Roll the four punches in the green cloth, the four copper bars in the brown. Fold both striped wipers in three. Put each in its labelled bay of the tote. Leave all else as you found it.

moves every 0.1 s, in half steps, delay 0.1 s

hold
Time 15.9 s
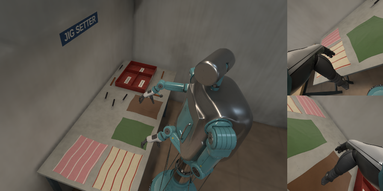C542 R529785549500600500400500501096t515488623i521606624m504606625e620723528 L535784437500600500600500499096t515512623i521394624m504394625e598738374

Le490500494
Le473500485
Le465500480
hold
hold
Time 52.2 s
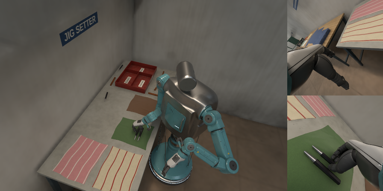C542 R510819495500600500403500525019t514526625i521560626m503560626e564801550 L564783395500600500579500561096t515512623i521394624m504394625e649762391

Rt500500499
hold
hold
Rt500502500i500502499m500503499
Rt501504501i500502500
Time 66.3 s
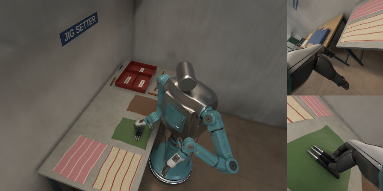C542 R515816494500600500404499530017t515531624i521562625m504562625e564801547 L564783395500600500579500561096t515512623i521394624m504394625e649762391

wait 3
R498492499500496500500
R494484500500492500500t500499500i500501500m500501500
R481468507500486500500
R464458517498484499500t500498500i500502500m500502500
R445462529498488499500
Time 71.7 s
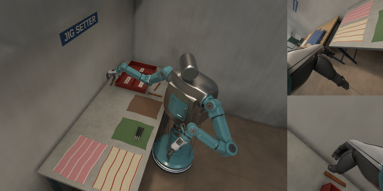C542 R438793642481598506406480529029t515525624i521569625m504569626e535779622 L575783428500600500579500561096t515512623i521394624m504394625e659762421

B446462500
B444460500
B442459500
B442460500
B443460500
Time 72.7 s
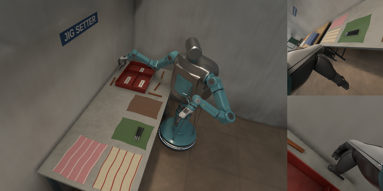C542 R460793709481598506406480529029t515525624i521569625m504569626e558779692 L597783495500600500579500561096t515512623i521394624m504394625e682762491

B461473500
B466476500
B472480500
B478484500
B484489500
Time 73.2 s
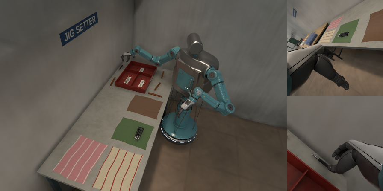C542 R468793734481598506406480529029t515525624i521569625m504569626e565779716 L605783520500600500579500561096t515512623i521394624m504394625e690762515

B490493500
hold
hold
R498500499 B500500500
R494502500
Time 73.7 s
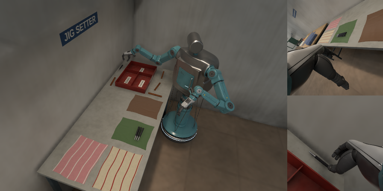C542 R469793738481598506406480528029t515525624i521569625m504569626e567779722 L606783524500600500579500561096t515512623i521394624m504394625e691762520

R489504504m500499500
R475510505
R465516504t501501500
R462522507i500499500
R464526508500500503500t501500500
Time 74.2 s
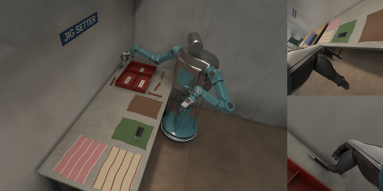C542 R463795739481598506406480528028t515525624i521569625m504568625e564777721 L606783524500600500579500561096t515512623i521394624m504394625e691762521

R469532505t500504499i500497499m500498499
R473534503t500501500i500499500m500499500
R479538506
R485542505
R489544504
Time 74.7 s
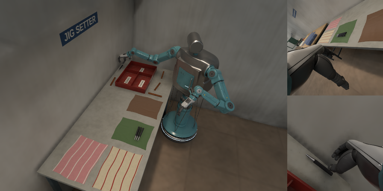C542 R456804740480598506406479528025t515527624i521567625m504567625e559775719 L606783524500600500579500561096t515512623i521394624m504394625e691762521

R492542501
R496532499
R500520500
R500510500
hold
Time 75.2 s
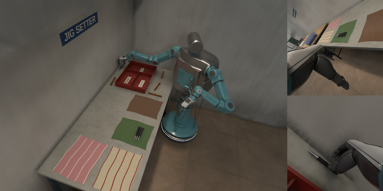C542 R455812741480598506406479528026t515527624i521567625m504567625e558776717 L606783524500600500579500561096t515512623i521394624m504394625e691762521

hold
R500500500
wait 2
R500502500
R500506500500500497500
R500510500
R499512502500500497500
R499514502m500501500
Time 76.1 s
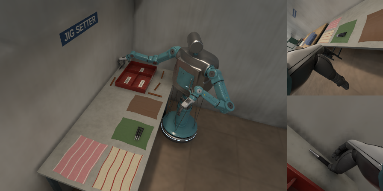C542 R455813741481598506406480528025t515527624i521567625m504567625e557775717 L606783524500600500579500561096t515512623i521394624m504394625e691762521

R499512502500498497500
R500500500500500500500
R499494502500500500500
hold
Rm499502500
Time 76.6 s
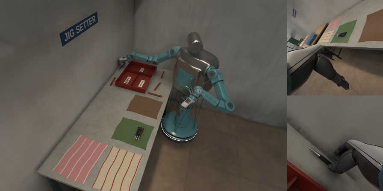C542 R455815741481598506406481528025t515526624i521567625m504566625e557775717 L606783524500600500579500561096t515512623i521394624m504394625e691762521

hold
Rm499503500
Rt500502500i500498500m500499500
R499498502498500499500t500505500i500495500m500496500
hold
R500500500t500504500i500495500m500496500
Rt500504500i500495500m500496500
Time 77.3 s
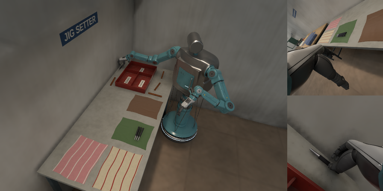C542 R455815741482598505406481528018t515530624i521563625m504563625e557775717 L606783524500600500579500561096t515512623i521394624m504394625e691762521

Rt500504500i500495500m500496500
Rt500504500i500495500m500496500
Rt500504500i500494500m500496500
Rt500504500i500494500m500496500
Rt500504500i500494500m500495500
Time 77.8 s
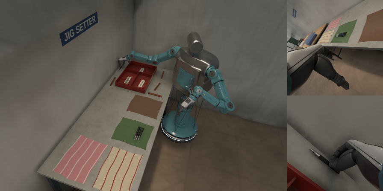C542 R455815741482598505406481528006t516536624i521556626m504557625e557775717 L606783524500600500579500561096t515512623i521394624m504394625e691762521

Rt499504500m500495500
Rt499504500
Rt500502500i499498499m500499500
Rt501508497i499494497m500498499
Rt502514495i499490496m501496498
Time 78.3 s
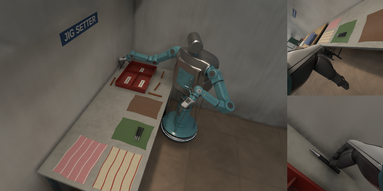C542 R455815741482598505406481528000t515540625i521551626m504551625e557775717 L606783524500600500579500561096t515512623i521394624m504394625e691762521

Rt501509497i499494498m500497499
Rt501506498i499495498m500499500
Rt501501499i500499499m500502500
R501502498t500496500i501506501m500506501
R504502498502500501500t500489500i500511500m500513501
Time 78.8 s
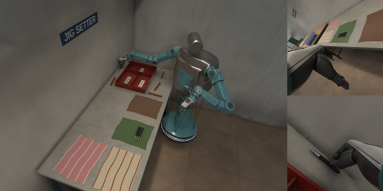C542 R455815741482598505406481528000t514542624i521551625m504550625e557775717 L606783524500600500579500561096t515512623i521394624m504394625e691762521

R507502498t500494501i500506500m500506501
R507502498502500501500t500492501i500508500m500507500
R505502497t501497501i500503500m500502500
R504502498t501492500i500507500m500508500
R503500500t500491500i500508500m500509500
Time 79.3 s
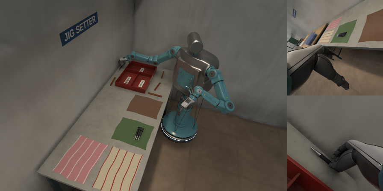C542 R456815740481598506406480528015t515532625i521562626m504561625e559776717 L606783524500600500579500561096t515512623i521394624m504394625e691762521

R500500500500500503500
R500500500t500496500
R500500500500500500500
hold
hold
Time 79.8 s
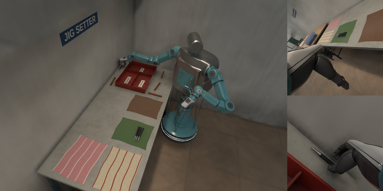C542 R456815740480598506406479528032t515524625i521570626m504570625e559777717 L606783524500600500579500561096t515512623i521394624m504394625e691762521

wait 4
R500502500
R500504500
R500508500
R500510500498500499500
R500510500
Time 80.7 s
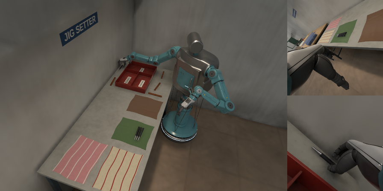C542 R456816740481598506406480528032t515523625i521570626m504570625e559777717 L606783524500600500579500561096t515512623i521394624m504394625e691762521

R500508500
R500510500
R500508500
R500506500
R500504500498502499500
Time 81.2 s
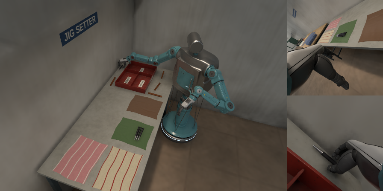C542 R456818740481598506406480528032t515523625i521570626m504570625e559777716 L606783524500600500579500561096t515512623i521394624m504394625e691762521

hold
R500504500
R500500500
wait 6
R500502500500498497500
R502502501500498494500
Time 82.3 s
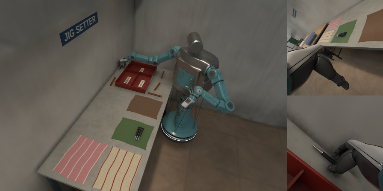C542 R456818740482598505406481529032t515524625i521570626m504570625e558777716 L606783524500600500579500561096t515512623i521394624m504394625e691762521

R502502501499500492500
R501502498498500490500t500498500
R501502498497500492500
R501502498498500493500
R500502500498500493500
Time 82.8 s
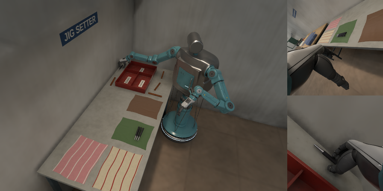C542 R457819740489599503405488529032t515523624i521570626m504570625e556774716 L606783524500600500579500561096t515512623i521394624m504394625e691762521

R500502500498500493500
hold
R501500498500500497500
R500500500
Rt500501500
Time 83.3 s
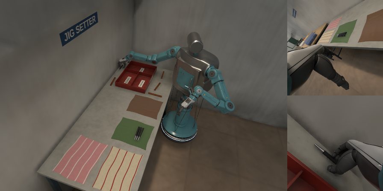C542 R457819740493600503404493529033t515522625i521570626m504571626e554773716 L606783524500600500579500561096t515512623i521394624m504394625e691762521

Ri500500499
hold
Rt500506500i500494500m500494500
Ri500496500
Rt500505500i500496500m500494500
Rt500505500i500502500m500494500
Rt500504500m500494500
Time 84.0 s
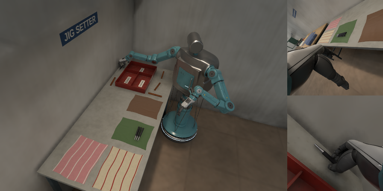C542 R457819740493600503404493529022t515528625i521566625m504565626e554772716 L606783524500600500579500561096t515512623i521394624m504394625e691762521

Rt500504500m500500499
Rt500505500
Rt500505500
Rt500505500
Rt500501499i500499499
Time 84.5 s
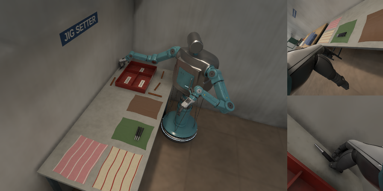C542 R457819740493600503404493529017t516534625i521569625m504563625e554772716 L606783524500600500579500561096t515512623i521394624m504394625e691762521

Rt500505498i499496499m500498500
Rt501511496i499492498m500496499
Rt501517493i499488497m500494498
Rm500493497
Rt501513495
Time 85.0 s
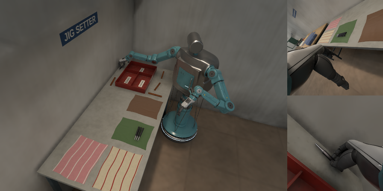C542 R457819740493600503404493529007t516541623i521564624m504563625e554772716 L606783524500600500579500561096t515512623i521394624m504394625e691762521

Rm501493497
Rt501512496
Ri500491497
hold
R502500501
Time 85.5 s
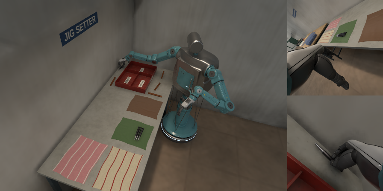C542 R457819740493600503404493529006t516542623i520563624m504562625e554772716 L606783524500600500579500561096t515512623i521394624m504394625e691762521

R503490500500500503500
R504474498
R512448495500500503500i500493498m500494498
R522428490500498503500t501506497m500499500
R533420481500496503500t501507496i500495499m500499500
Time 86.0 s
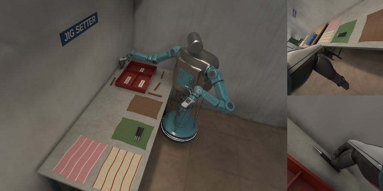C542 R458814740492600503405491529000t516548621i521558623m505556622e556773718 L606783524500600500579500561096t515512623i521394624m504394625e691762521

R531438479499494502500t499494504i500503503m500500503
R517470486500496500500t499493504i500502502
Rt500495504i500500502m500499502
Rt500499501i500496500m500496500
R500500500t500497500i500495500m500499500
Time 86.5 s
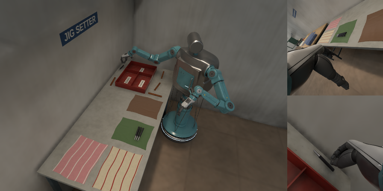C542 R464801736490599503404489526001t515543624i521560625m504556625e561775721 L606783524500600500579500561096t515512623i521394624m504394625e691762521

R499502502t500495500m500501500
R496504502500502500500t500496500i500498500m500501500
R490510505500506500500t500493500i500504500m500505500
R486518509500510500500t500499500i500501500m500501500
R484524512500510500500t500494500i500505500m500505500
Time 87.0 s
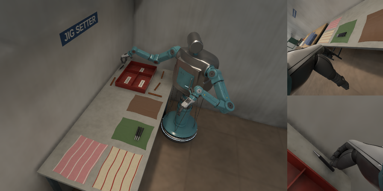C542 R463802737490599503404490528004t515538624i521556625m504556625e560775720 L606783524500600500579500561096t515512623i521394624m504394625e691762521

R482524511498510499500t500497500i500503500m500502500
R485526508500508497500t500494500i500506500m500506500
R488526505500506497500t500491500i500509500m500509500
R490528505500504497500i500507500
R490528505498504496500t501500500i500499500m499500500
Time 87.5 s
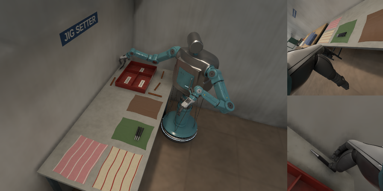C542 R459809739492600503407492535019t515530625i521564625m504564625e556773718 L606783524500600500579500561096t515512623i521394624m504394625e691762521

R492530503498504496500t501498500i500502500m500502500
R492530503498502496500
R496524502498500496500t500497500
R499516502
R500508500
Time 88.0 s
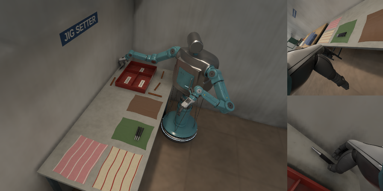C542 R457816740496600501407496537028t515525624i521569625m504569625e552771716 L606783524500600500579500561096t515512623i521394624m504394625e691762521

hold
hold
hold
R500502500
R500504500
R500504500
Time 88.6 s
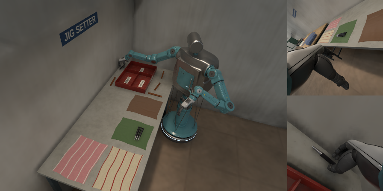C542 R457817740496600501407496537029t515525625i521569625m504569625e552771716 L606783524500600500579500561096t515512623i521394624m504394625e691762521

R500504500
R500504500
R500504500
R500504500
R500506500
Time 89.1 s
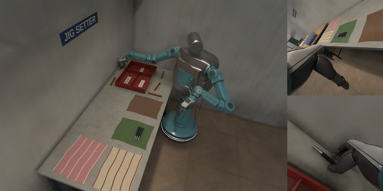C542 R457818740496600501407496537029t515525625i521569625m504569625e552771715 L606783524500600500579500561096t515512623i521394624m504394625e691762521

R500506500
R500504500
R500504500
R500504500
R500506500
R500508500
R500500500
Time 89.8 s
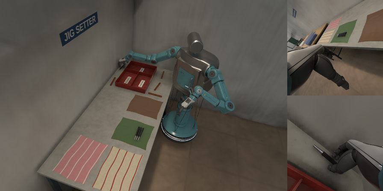C542 R457819740496600501407496537029t515525624i521569625m504569625e552771715 L606783524500600500579500561096t515512623i521394624m504394625e691762521

hold
hold
hold
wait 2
R499502502500502497500t500502500i500498500m500498500
R499502502498502496500t500505499
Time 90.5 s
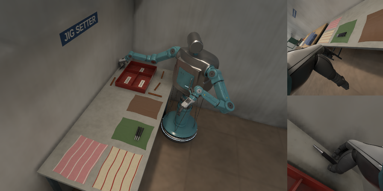C542 R457819740496600501407496537029t515525624i521569625m504569625e552772715 L606783524500600500579500561096t515512623i521394624m504394625e691762521

R499502502498500493500t501511498i500494499m500497499
Rt501517495i500490497m500495498
R498500499t501518495i500489497m500494498
R498502499498500499500i500492498m500495499
R500500500i499492498
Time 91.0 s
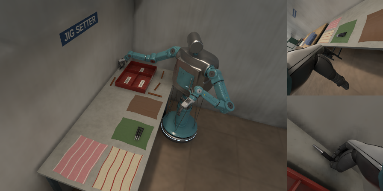C542 R457820740500600500407500538010t516538622i521562624m504563624e550769715 L606783524500600500579500561096t515512623i521394624m504394625e691762521

Rt501507498i499493498
Rt501504499i500495499m500498500
Rt501509497i500492498m500497499
Rt502511496i500491497m500496499
R500502500t502513496i499490497m500495499
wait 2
Rt502514495i500489496m500495498
Rm500494498
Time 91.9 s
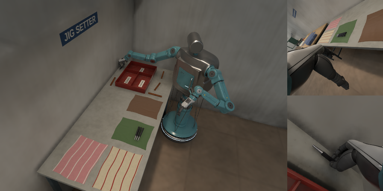C542 R457820740500600500407500537009t516537623i521561624m504562625e549769715 L606783524500600500579500561096t515512623i521394624m504394625e691762521

R500502500
R500498500
R501494498502500501500
R504484498
R507476498502500504500
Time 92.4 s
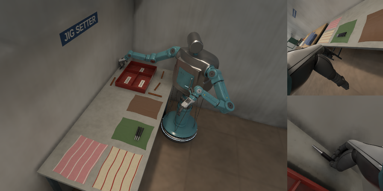C542 R457819740500600501407500537006t516539623i521559624m504560624e550769715 L606783524500600500579500561096t515512623i521394624m504394625e691762521

R508472497t501510496i499493498
R507472495500498503500
R505472497500498503500t501507498i500494499m500499500
R505478497500498503500t499493504i501502502m500500502
R504488498t499494504i500501502
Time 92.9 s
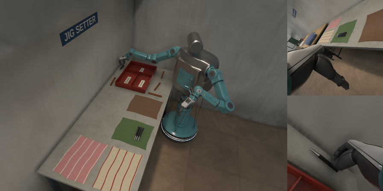C542 R459811739497600501407497536000t516545621i521555624m504556623e553771717 L606783524500600500579500561096t515512623i521394624m504394625e691762521

R500496500t499497503i500499502m500499502
Rt500502501i500497501m500497501
Ri500494500m500496500
Rm500495500
R503496500i500497499m500498500
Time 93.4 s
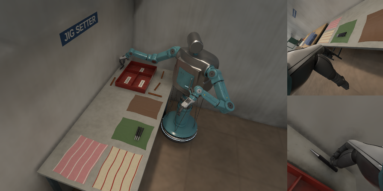C542 R459811739497600501407496536000t515542625i521553626m504553625e554772717 L606783524500600500579500561096t515512623i521394624m504394625e691762521

R504492498t500501500i500499499
R508484497t500495500i500508501m500506500
R512474495502500501500t500494500i500508501
R517470496i500504500m500505500
R517468496
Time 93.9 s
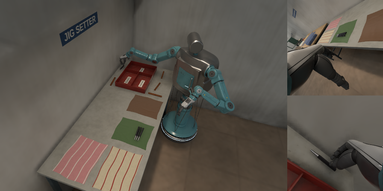C542 R461806738496600502407496536006t515537625i521559627m504556625e555773718 L606783524500600500579500561096t515512623i521394624m504394625e691762521

R514474496499500502500t500496500i500502499m500504500
R508482497t500491500i500508500m500509500
R506492500500500500500t500489500i500511500m500512500
hold
R500500500
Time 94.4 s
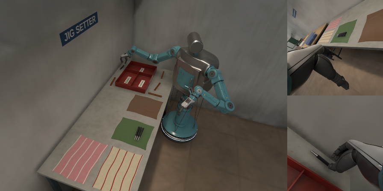C542 R464802738495600502407495536026t515527625i521567626m504567625e558774720 L606783524500600500579500561096t515512623i521394624m504394625e691762521

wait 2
Ri500501500
Rt500494501i499508501m500494497
Rt500482502i497520502m501480483
Rt500471500i495526500m501475465
Rt501471497i495526496m502482456
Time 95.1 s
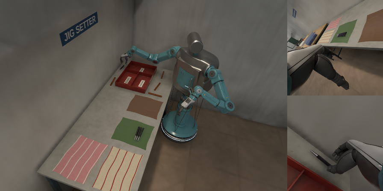C542 R464802738495600502407495536038t515517626i520579627m505561620e558774720 L606783524500600500579500561096t515512623i521394624m504394625e691762521

Rt501481496i497517496m501493471
Rm501500486
Rt500496499m500500495
hold
Rt500504501i500499500
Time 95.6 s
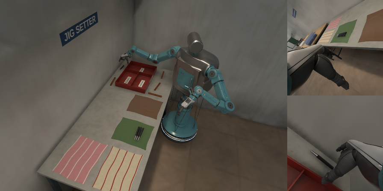C542 R464802738495600502407495536072t515488623i516606624m506544576e558774720 L606783524500600500579500561096t515512623i521394624m504394625e691762521

Rt500512502i500494502
Rt500512501i500489501
Rt500511499i500485498
Rt500510494i500488496
Rt500511487i500489488
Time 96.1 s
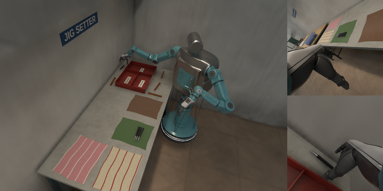C542 R464802738495600502407495536052t515501624i516593625m506543575e558774720 L606783524500600500579500561096t515512623i521394624m504394625e691762521

Rt500511484i500488485
Rt501509488i501489488
Rt501511493i501490494
Rt501510497i501491498
Rt500505499i500494499
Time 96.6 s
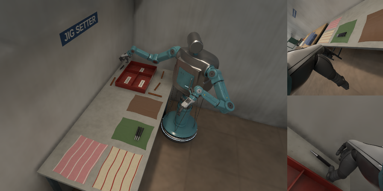C542 R464802738495600502407495536028t516516608i516576609m506543575e558774720 L606783524500600500579500561096t515512623i521394624m504394625e691762521

Rt500501500i501496500
Ri500498500
Rt500501500
Rt501504500
Rt500502499i500497499m500500499
